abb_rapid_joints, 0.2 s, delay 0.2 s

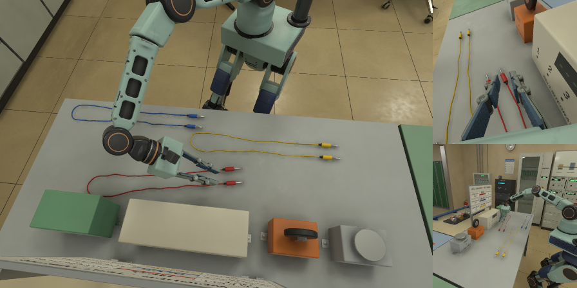R joints 15 69 28 56 21 81 61, 600 175 94, -31 72 -62, 92 39 -1, 25. Torso joints 332. Camera 769 321 754, -36 -26 -90, -54 84 -3
MoveAbsJ [14.8,68.7,27.9,55.9,21.1,81.3,61.0], vmax, fine, tool0;
g_MoveTo 24.8;
Set_torso [331.6];

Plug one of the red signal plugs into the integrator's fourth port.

MoveAbsJ [9.0,80.4,27.2,34.8,17.1,95.7,57.4], vmax, fine, tool0;
